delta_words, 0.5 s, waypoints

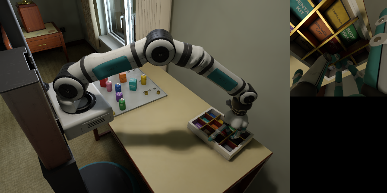R 415 742 605, 5 100 -1, 62 -3 -79, 4, tips 0 -6 146, 118 -38 124, 7 10 146, -7 10 146, -112 -36 130. Base. Camera 799, 0 64 77, 100 0 0

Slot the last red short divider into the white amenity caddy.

R right 1 down 14 tipnear 3 cw 1 tipleft 1 close 4t500511494i501500499m497493496r504492495l500500500 B500500500
